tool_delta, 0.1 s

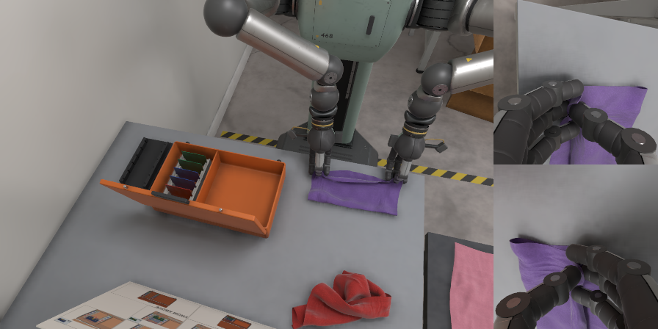R 142 868 545, -3 90 -43, 19 43 88, 0, tips 0 -4 143, 23 1 144, 0 12 148, -23 1 144. L 362 869 508, -14 91 -40, -18 -42 -89, 0, tips 0 3 142, 23 -2 144, 0 -12 148, -23 -2 144. Base. Camera 896, -7 83 55, 100 9 0

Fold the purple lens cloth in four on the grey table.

R500500500499500500500t500508496i500501500m500489496r500500499 L500500500501500500500t500494497i500500500m500511496r500500500 B500500500
